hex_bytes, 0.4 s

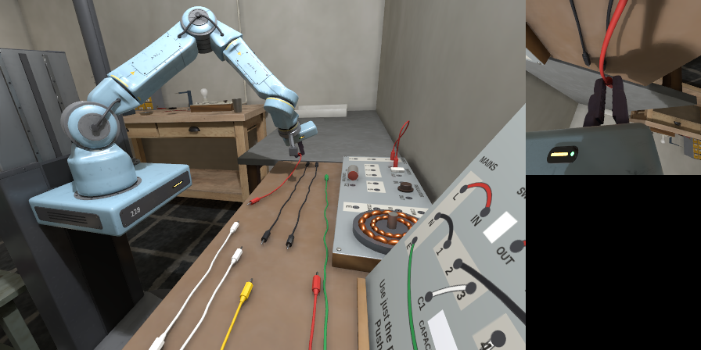R 98 242 825, 27 89 38, -95 32 -8, 11. Base. Camera 304, -2 35 94, 100 7 0

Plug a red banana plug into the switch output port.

95664B7A089C93C49EFFF800800800
